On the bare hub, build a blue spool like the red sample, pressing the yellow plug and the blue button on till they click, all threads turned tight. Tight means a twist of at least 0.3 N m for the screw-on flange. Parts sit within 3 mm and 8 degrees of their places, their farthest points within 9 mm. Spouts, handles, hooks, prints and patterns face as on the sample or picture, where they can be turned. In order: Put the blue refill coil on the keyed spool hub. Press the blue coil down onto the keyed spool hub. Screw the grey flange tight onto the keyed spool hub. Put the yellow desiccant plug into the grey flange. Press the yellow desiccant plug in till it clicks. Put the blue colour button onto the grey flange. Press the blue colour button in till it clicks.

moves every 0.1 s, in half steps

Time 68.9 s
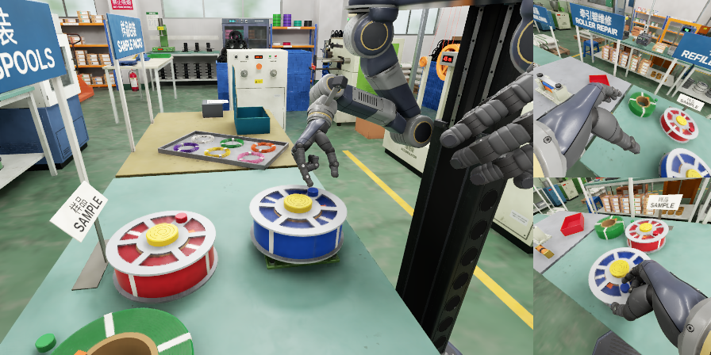C525 R531569404536571440409513461028t515520624i512583627m506544574r490540566l478539559e605562465 L543516314440569540559504580096t515512623i521394624m504394625r487393622l472396602e625552317

R501488502i502492499
Ri502492499
hold
hold
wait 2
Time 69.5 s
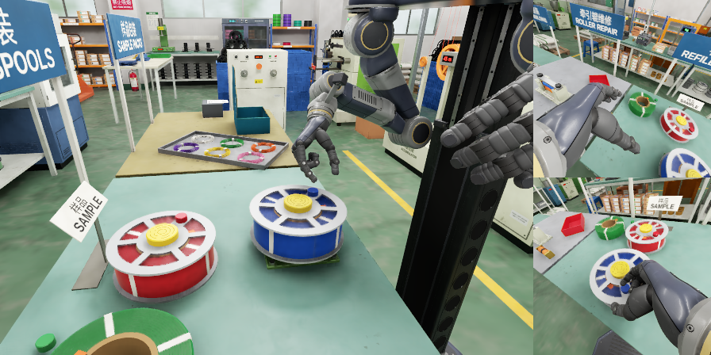C525 R531568405536571440409513461024t515520624i515575626m506544574r490540566l478539559e604562465 L544516314440569540559504580096t515512623i521394624m504394625r487393622l472396602e625552317

R500502502
hold
hold
hold
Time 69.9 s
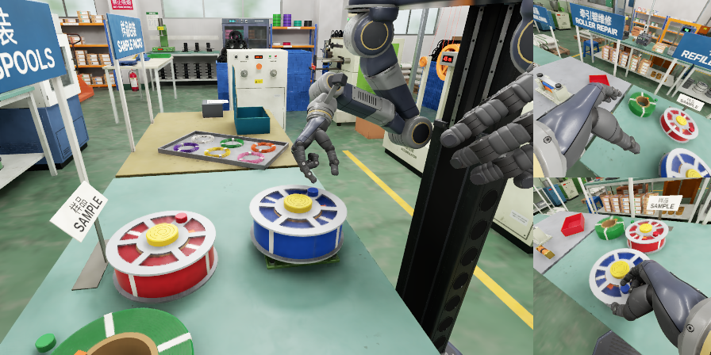C525 R531568404536571440409513461024t515520624i515574626m506544574r490540566l478539559e604562465 L544516314440569540559504580096t515512623i521394624m504394625r487393622l472396602e625552317

R500484510496498501500t499491500i500508500
R497468522492496500500t499482500i500517500
R493458539487492501500t500475500i500524500
R489452553481488504500t501475499i501522499
